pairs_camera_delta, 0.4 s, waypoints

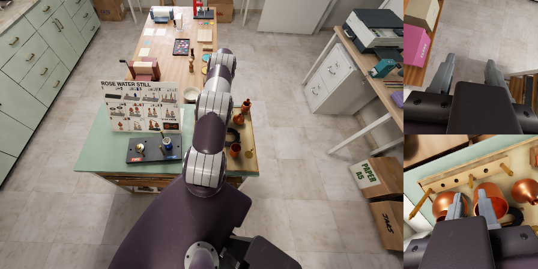R 104 -222 976, 0 50 86, 98 16 -9, 26. L -563 451 465, -70 36 62, -1 -87 50, 52. Base. Head -55 60. Camera 874, 0 -50 -87

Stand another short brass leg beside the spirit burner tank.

R: position x=-1 y=+38 z=+64 rotation rx=-0.1 ry=+0.4 rz=-0.3 | L: position x=+0 y=+0 z=+0 | base forward=+0 left=+0 turn_left=+0.0
